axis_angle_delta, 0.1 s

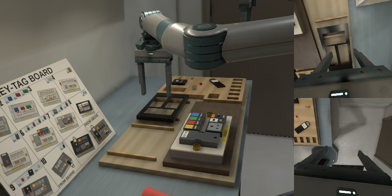R 476 -331 216, 0 0 -100, 0 -100 0, 128. L 685 263 93, 0 0 -100, 99 12 0, 88. Base. Camera 210 1177 469, 46 -81 -36, -88 -46 -7

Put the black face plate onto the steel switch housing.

right position: 0.0 0.0 0.0; rotation: -0.99 -0.12 0.01 0.1
left position: 0.0 0.0 -2.0; rotation: 0.06 0.11 0.99 0.5
base: 0.0 0.0 0.0
